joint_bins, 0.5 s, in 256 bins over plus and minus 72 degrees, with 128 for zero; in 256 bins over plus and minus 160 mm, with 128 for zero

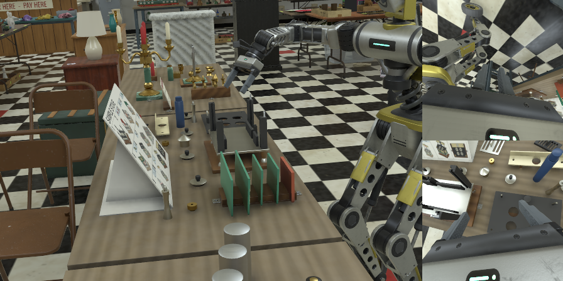R joints 77 85 -75 121 -114 60 -140, 472 -360 176, 64 2 -77, 3 -100 0, 110. L joints 123 122 -112 136 -73 98 -68, 209 338 138, 1 -43 -91, 100 0 1, 24. Torso joints 356. Base. Camera 1359 1287 596, -40 -86 -32, -90 44 -6

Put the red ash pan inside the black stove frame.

128 128 128 128 128 128 128 255 128 128 128 128 128 128 128 55 128 240 124 120
